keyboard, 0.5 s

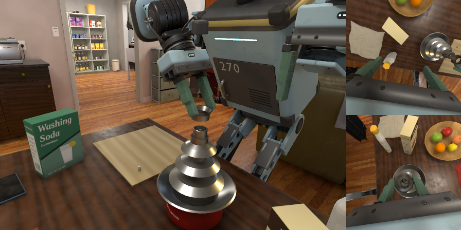R 65 140 417, 37 85 -38, -74 1 -67, 47. L 213 80 272, 0 100 0, -61 0 79, 110. Camera 407, 1 36 93, 100 -3 0

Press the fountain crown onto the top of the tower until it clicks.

R> d2 f7 s10 x11
